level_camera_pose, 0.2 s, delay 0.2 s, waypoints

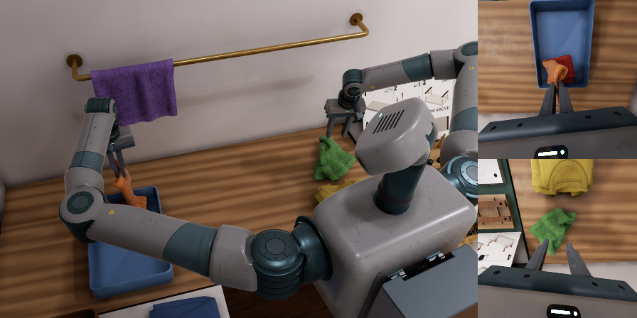R 352 1116 1168, -4 99 13, -100 -3 -9, 46. L -375 1043 914, 0 100 0, -93 0 -37, 8. Base. Camera 2099, 0 73 68, 100 0 0
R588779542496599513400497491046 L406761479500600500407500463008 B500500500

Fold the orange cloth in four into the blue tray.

R588779542496599514400497493046 L399768475500600500405500468006
